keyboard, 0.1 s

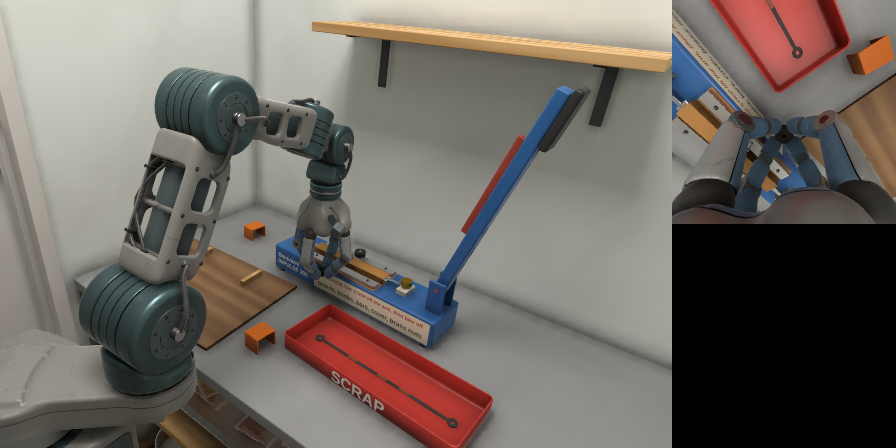R 0 493 800, 0 100 0, -87 0 50, 18, tips 0 -18 157, 19 0 157, 0 19 157, -19 0 157. Base. Camera 587, 3 44 90, 100 -6 0

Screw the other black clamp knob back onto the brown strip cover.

> d12 r6 w9 q9 x15
